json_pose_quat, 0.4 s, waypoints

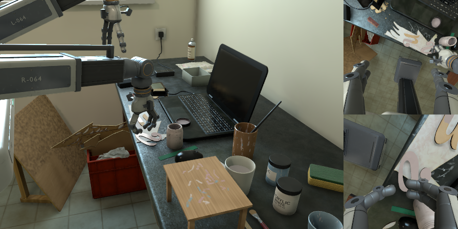R 553 36 53, 0 -1 -100, 92 39 -1, 19, tips 0 -18 130, 12 17 130, -12 18 131. L 527 257 329, 0 0 -100, 17 -99 0, 126, tips 0 75 145, 12 -74 147, -12 -74 147. Camera 241 -839 579, 39 81 -44, 90 -44 1
{"right": {"position": [0.553, 0.036, 0.053], "rotation": [0.000, 0.550, 0.835, -0.004], "gripper": 0.019, "thumb": [0.000, -0.018, 0.130], "index": [0.012, 0.017, 0.130], "middle": [-0.012, 0.018, 0.131]}, "left": {"position": [0.527, 0.257, 0.329], "rotation": [0.001, -0.996, -0.086, 0.000], "gripper": 0.126, "thumb": [0.000, 0.075, 0.145], "index": [0.012, -0.074, 0.147], "middle": [-0.012, -0.074, 0.147]}}

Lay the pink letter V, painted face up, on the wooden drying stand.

{"right": {"position": [0.552, 0.038, 0.002], "rotation": [-0.002, 0.562, 0.827, -0.004], "thumb": [0.000, -0.019, 0.129]}}
